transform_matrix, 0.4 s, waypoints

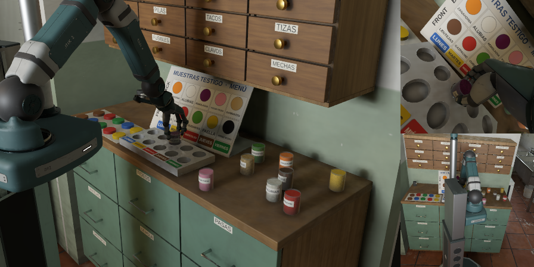R 133 567 914, 0 0 -100, 15 99 0, 43, tips 15 18 124, 22 76 125, 4 76 125. Base. Camera 893 -644 1500, -44 81 -38, 88 47 0
matrix: -0.988 0.154 0.000 0.133 0.154 0.988 0.003 0.567 0.001 0.003 -1.000 0.914; gripper: 0.043; thumb: 0.015 0.018 0.124; index: 0.022 0.076 0.125; middle: 0.004 0.076 0.125
base: 0.000 0.000 0.000

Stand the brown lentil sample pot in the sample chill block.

matrix: -0.988 0.154 0.000 0.133 0.154 0.988 0.003 0.567 0.001 0.002 -1.000 0.919; gripper: 0.050; thumb: 0.015 0.014 0.124; index: 0.022 0.079 0.125; middle: 0.004 0.079 0.125
